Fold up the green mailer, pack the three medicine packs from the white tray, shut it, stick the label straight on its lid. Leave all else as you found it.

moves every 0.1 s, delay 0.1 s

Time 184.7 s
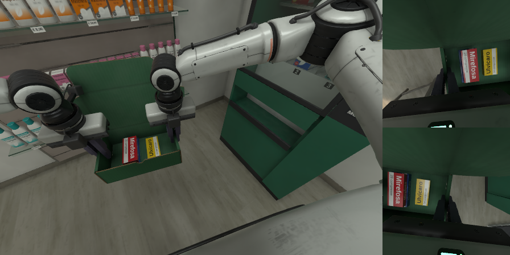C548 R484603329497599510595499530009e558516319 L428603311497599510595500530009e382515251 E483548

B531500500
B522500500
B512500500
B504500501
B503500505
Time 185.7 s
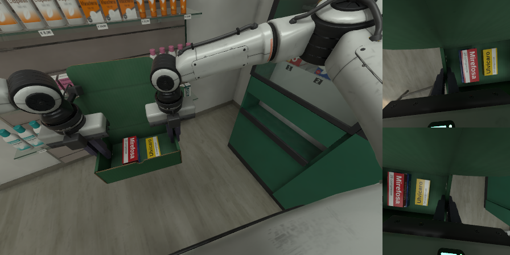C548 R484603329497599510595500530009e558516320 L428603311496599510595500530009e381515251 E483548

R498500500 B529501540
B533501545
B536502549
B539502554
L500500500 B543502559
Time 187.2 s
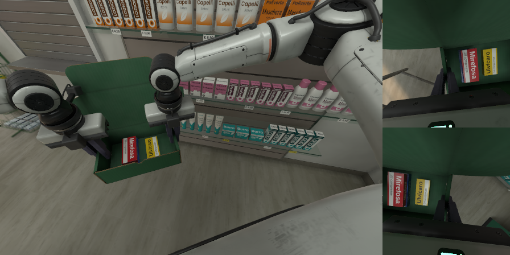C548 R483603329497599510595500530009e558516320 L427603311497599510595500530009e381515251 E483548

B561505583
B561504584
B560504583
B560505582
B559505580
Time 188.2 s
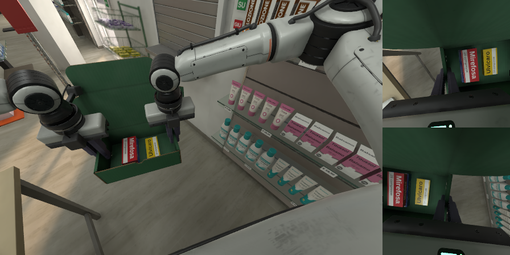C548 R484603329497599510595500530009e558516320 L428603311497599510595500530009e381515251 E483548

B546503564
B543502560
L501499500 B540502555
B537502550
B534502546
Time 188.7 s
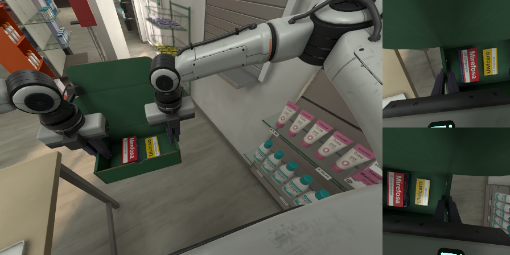C548 R484603329497599510595499530009e560516317 L428603311496599510595500530009e382515251 E483548

B530501541
B526500535
L502499500 B521500529
B517501524
R500499499 B513501519
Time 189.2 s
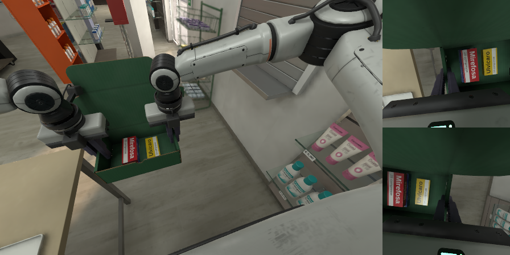C548 R484603329498599510595499530009e558516320 L428603311496599510595501530009e381515251 E483548

B509500513
R501499500 L502500501 B505499506
B505500501
B513500500
B526500500
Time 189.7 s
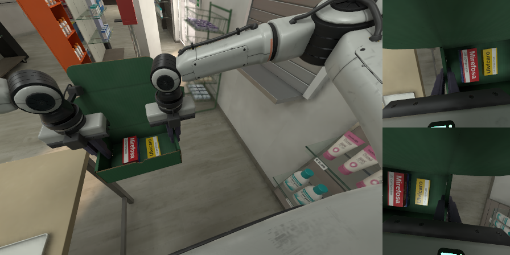C548 R484603329497599510595500530009e558516321 L428603312496599510595500530009e381515252 E483548

B539500500
B549500500
B556500500
B559500500
B560500500
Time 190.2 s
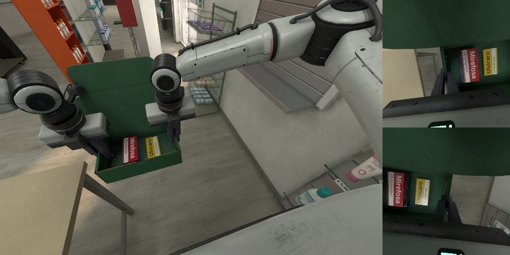C548 R484603329497599510595499530009e559516317 L428603311497599510595500530009e382515248 E483548

B557500500
R499500499 B551500500
B541500500
B530500500
B517500500
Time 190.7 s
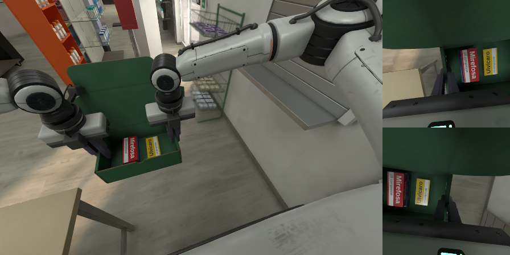C548 R484603329498600510595500530009e558516319 L428603311497599509595500530009e382515251 E483548

hold
hold
B500500500
B505500500
B512500500
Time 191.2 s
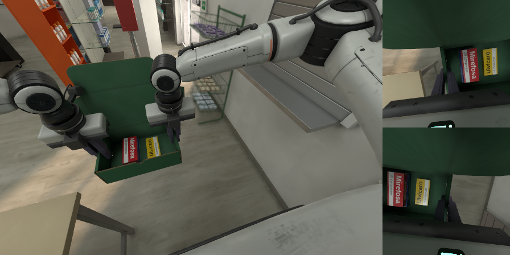C548 R484603329497599510595499530009e558516319 L428603311496599510595500530009e382515251 E483548

B520500500
B528500500
B536500500
B543500500
B549500500
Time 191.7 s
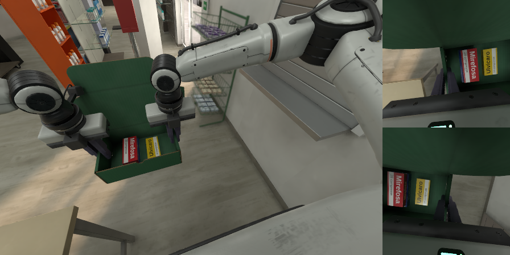C548 R484603329497599510595499530009e559516317 L428603311496599510595500530009e382515249 E483548

B554500500
B559500500
B563500500
B567500500
B568500500
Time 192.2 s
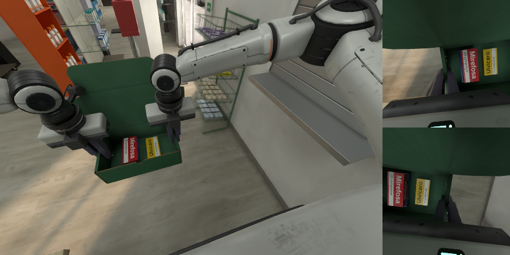C548 R484603329497599510595499530009e558516320 L428603311496599510595500530009e381515252 E483548

B569500500
L501499500 B568500500
B567500500
B564500500
B561500500
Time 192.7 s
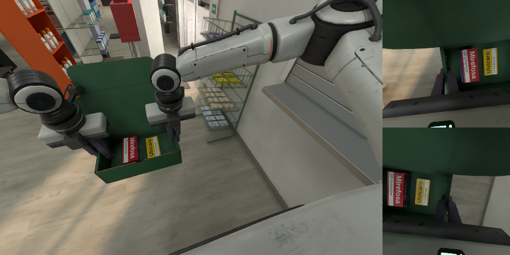C548 R484603329497599510595500530009e559516316 L428603311496599510595501530009e383515248 E483548

B557500500
B551500500
B545500500
B538500500
B531500500
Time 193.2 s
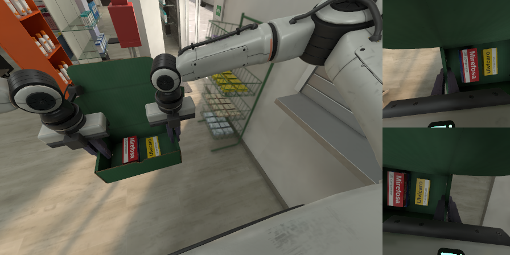C548 R484603329497599510595500530009e559516318 L428603311496599510595501530009e382515250 E483548

B523500500
B514500500
B506500500
B503500503
B506500509
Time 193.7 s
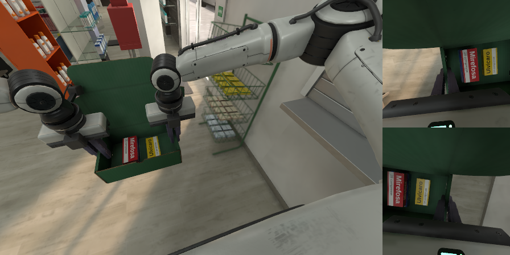C548 R484603329497599510595500530009e559516320 L428603311496599510595501530009e381515252 E483548

B512500516
B517500522
B522501529
L500500500 B527501535
R498500500 B531501541
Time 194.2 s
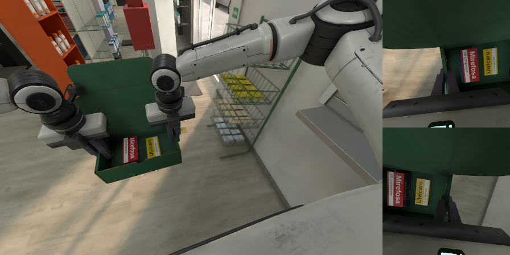C548 R484603329497599510595500530009e558516320 L428603311496599510595501530009e381515252 E483548

B535501547
L500500500 B539502553
B543503558
R498500500 B546503562
B549503566
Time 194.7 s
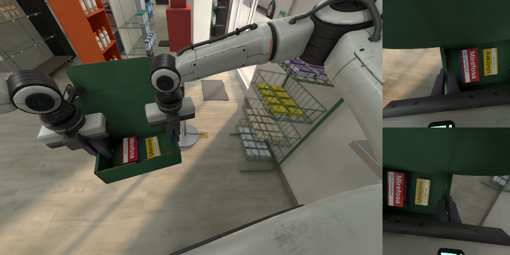C548 R484603329497599510595500530009e561516316 L428603311496599510595500530009e383515252 E483548

B552503570
B554504574
L500500500 B556504577
B558504579
B560504580
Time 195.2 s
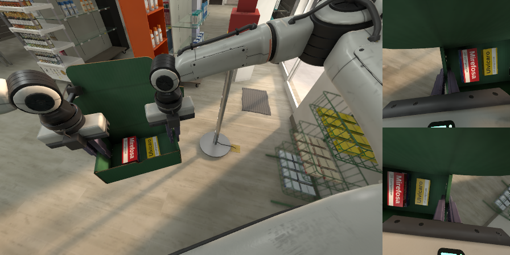C548 R484603329497599510595500530009e558516320 L428603311496599510595500530009e381515251 E483548

B560505581
B561505582
R498499499 B561505583
B561504583
B560504581
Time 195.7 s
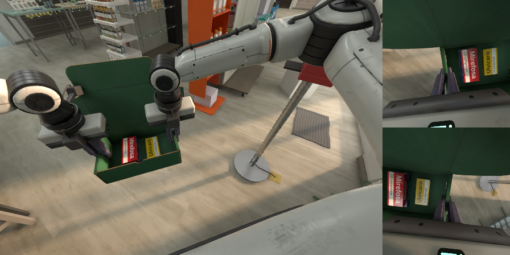C548 R483603329498599510595499530009e562516315 L428603311496599510595500530009e383515252 E483548

R499499499500500501500 B559504579
B557505578
B555504575
B553504572
B550503568
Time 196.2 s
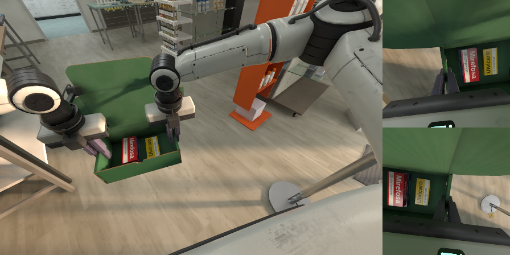C548 R483603329497599510595500530009e561516316 L428603311496599510595500530009e383515251 E483548

B547503564
B544502560
B541502555
B537502549
R500499500 B532501544
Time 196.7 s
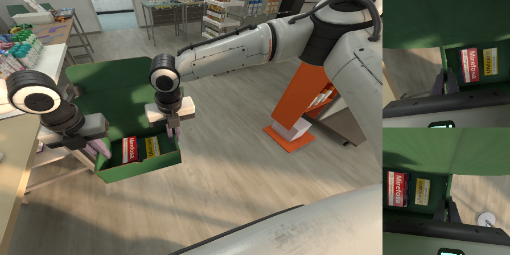C548 R484603329497599510595500530009e558516320 L428603311497599510595500530009e381515251 E483548

R500499499 B527501538
L502499500 B523501532
B519500525
B514500519
B509500512
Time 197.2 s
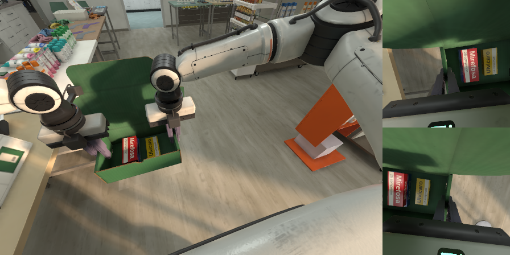C548 R484603329497599510595500530009e559516319 L428603311497599510595500530009e382515251 E483548

R500499499 L502499500
B505500501
B512500500
B523500500
B534500500
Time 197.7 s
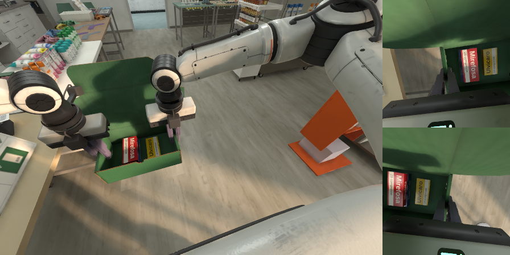C548 R484603329497599510595500530009e558516320 L428603311496599510595500530009e381515252 E483548

B543500500
B550500500
B556500500
B561500500
B564500500
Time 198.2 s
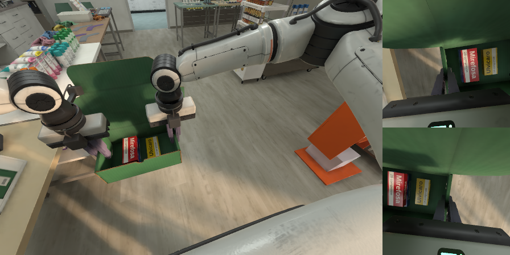C548 R484603329497599510595500530009e560516316 L428603311496599510595500530009e382515248 E483548

B566500500
B565500500
B563500500
B560500500
B556500500
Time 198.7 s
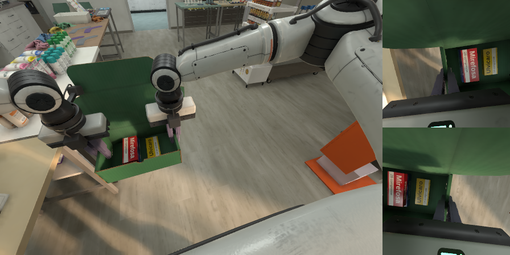C548 R484603329497599510595500530009e559516317 L428603311496599510595500530009e382515248 E483548

B549500500
B541500500
B532500500
B522500500
B512500500
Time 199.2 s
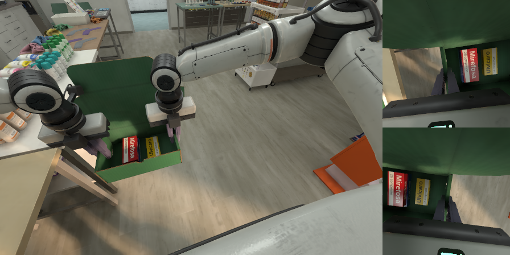C548 R484603329497599510595500530009e559516319 L428603311496599510595500530009e382515250 E483548

B503500501
B499500505
B499500510
B501500516
B501500522
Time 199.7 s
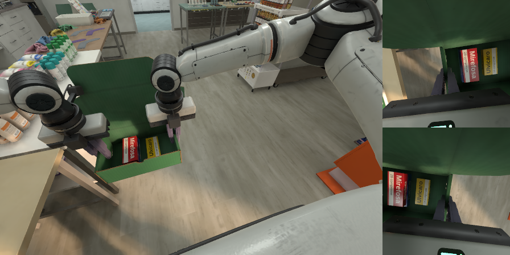C548 R484603329497599510595500530009e559516319 L428603311496599510595501530009e382515252 E483548

L500500500 B501500527
B500500532
B500500538
B500500543
B500500547
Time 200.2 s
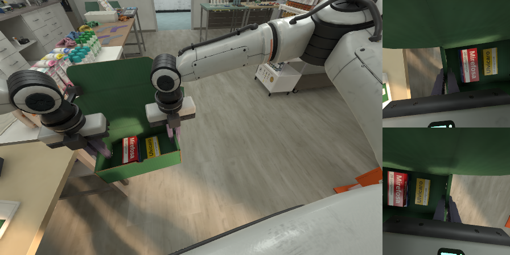C548 R484603329497599510595500530009e558516320 L428603311496599510595500530009e381515251 E483548

L500499500 B500500552
B500500557
R498500500 B500500561
L500500500 B500500564
B500500567
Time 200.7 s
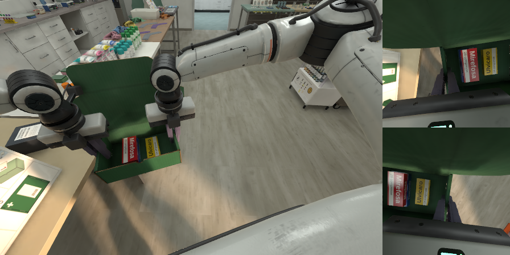C548 R484603329497599510595500530009e558516320 L428603311496599510595501530009e381515251 E483548

R499499499 B500500571
B500500574
B500500576
B500500578
B500500580
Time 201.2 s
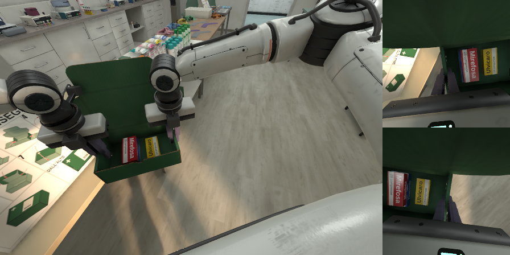C548 R484603329497599510595500530009e561516318 L428603311496599510595500530009e382515255 E483548

B500500582
B500500583
B500500584
B500500584
B500500584
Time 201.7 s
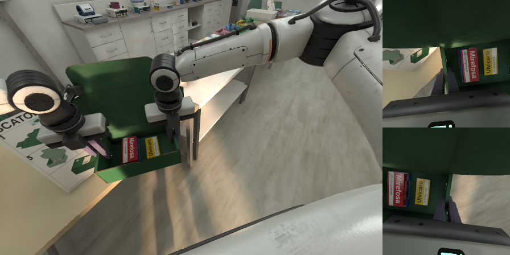C548 R484603329497599510595500530009e558516320 L428603311497599510595500530009e381515251 E483548

B500500583
B500500582
B500500581
B500500580
B500500578
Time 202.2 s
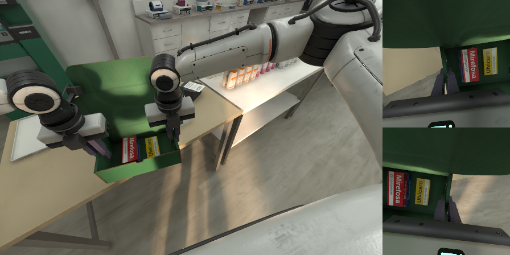C548 R484603329497599510595500530009e561516318 L428603311497599510595500530009e382515255 E483548

B500500575
B500500572
B500500570
B500500567
B500500563
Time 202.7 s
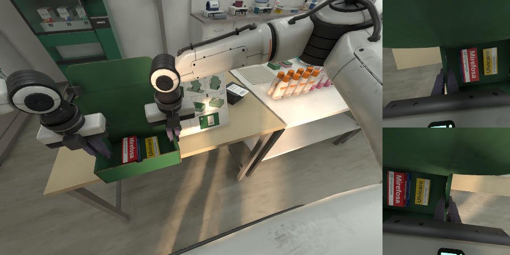C548 R484603329497599510595499530009e558516320 L428603311497599510595500530009e381515251 E483548

B500500558
B500500554
R500500500 B500500550
B500500545
B500500540
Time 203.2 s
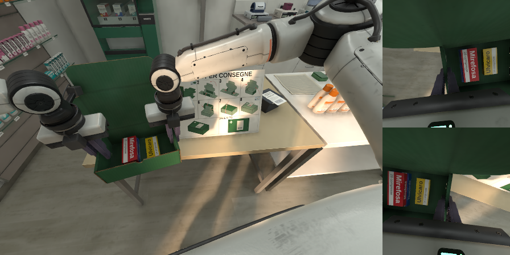C548 R484603329497599510595500530009e558516320 L428603311496599510595500530009e381515251 E483548

B500500535
B500500530
B500500525
R500499500 L502499501 B500500519
B500500514
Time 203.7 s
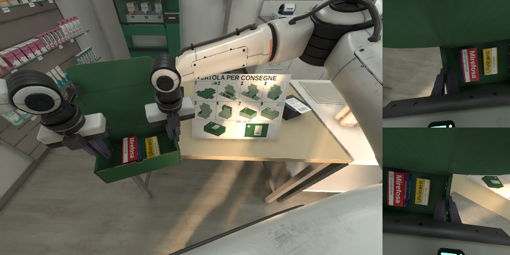C548 R484603329497599510595500530009e559516320 L428603311496599510595500530009e382515252 E483548

B500500508
R500500500
hold
hold
hold
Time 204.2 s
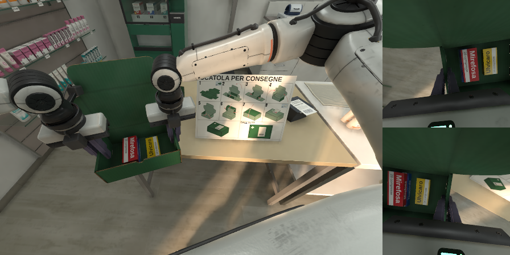C548 R484603329497599510595500530009e559516320 L428603311496599510595501530009e381515251 E483548

R500500500 L500500500
B506500500
B518500500
B534500500
B546500500
B553500500
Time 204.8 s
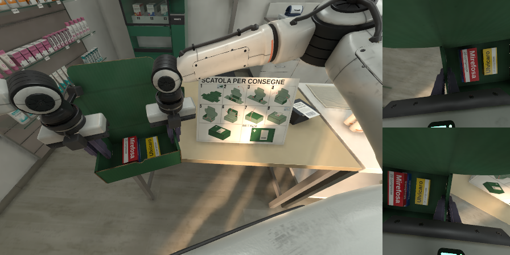C548 R484603329497599510595500530009e558517323 L428603311496599510595500530009e380515255 E483548

B554500500
B549500500
B539500500
B525500500
hold
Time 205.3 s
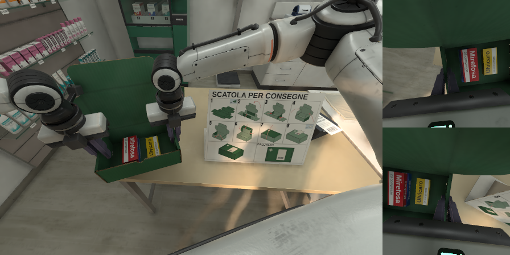C548 R484603329497600509595500530009e559516320 L428603311497599510595500530009e381515252 E483548

hold
hold
hold
hold
hold
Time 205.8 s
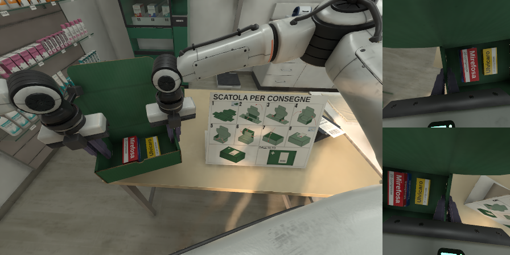C548 R484603329497599510595500530009e559516320 L428603311497599510595500530009e381515251 E483548

hold
R498504511 L498504511
R496509524 L496509524
R494514535 L495514536
R493518539 L494518540
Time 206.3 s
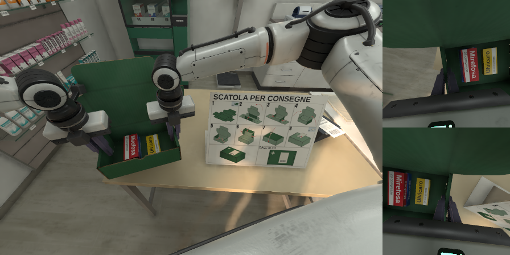C548 R483606336497600509595500530009e557521321 L427605318497600509595500530009e385518257 E483548

R495527526e488517502 L496528526e512515518
R497536509e491517502 L499537509e506516510
R499539500e493519502 L500540501e503518507
R499538499e494519501 L501538500e503518506
R499527500 L501527500e503514505
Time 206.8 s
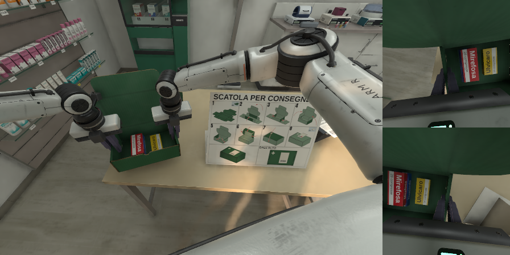C548 R481626345497599510595500530009e551531322 L425626328497599510595500530009e389528264 E483548

R500514500 L501514500e501508502
R499507499 L500508499e501502501
R500507499 L501507499e501502501
R500504500 L501504500
hold
